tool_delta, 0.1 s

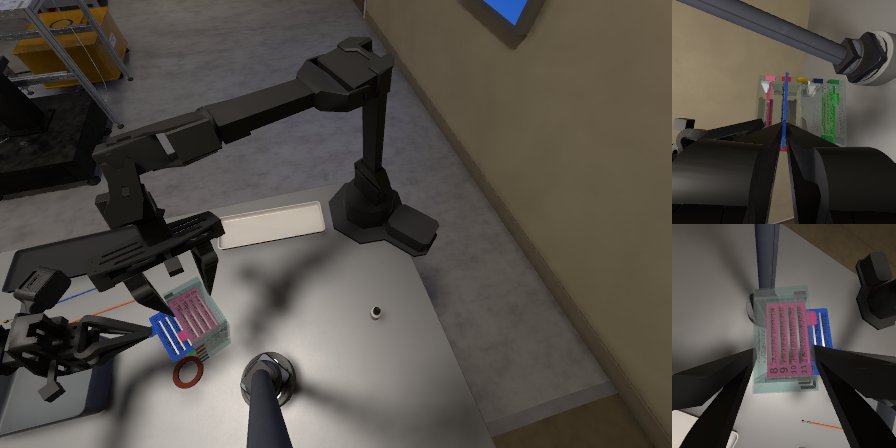R -213 397 119, 9 89 -45, -71 -26 -65, 50. L -271 411 75, 92 28 27, -27 96 -9, 2. Camera 653, 0 85 52, 100 0 0

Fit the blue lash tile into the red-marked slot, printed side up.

R500500500500500500495 L497500507500500500498
